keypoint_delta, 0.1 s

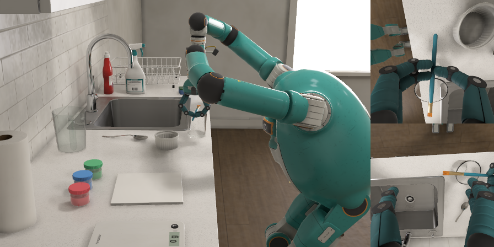R 50 397 1820, 0 100 0, -3 0 -100, 126, tips 0 -75 146, 12 74 147, -12 74 147. L 36 497 1636, 0 100 -1, -99 0 14, 2, tips 0 11 129, 12 -8 130, -12 -8 130. Camera 595, 0 30 95, 100 0 0

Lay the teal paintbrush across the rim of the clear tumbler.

R500500500 L500503500504500499496500501t500498499i500502499m500502499
